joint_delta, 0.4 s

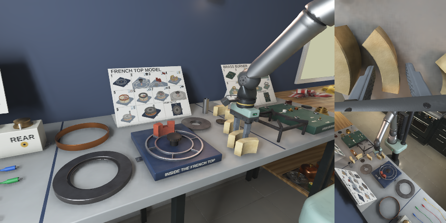R joints -33 17 -17 123 7 41 108, 426 121 902, 0 -1 -100, 99 -13 0, 47. Torso joints 473. Base. Camera -44 668 1236, 85 -39 -34, -42 -91 1

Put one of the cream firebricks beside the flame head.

R500499500499499502500466
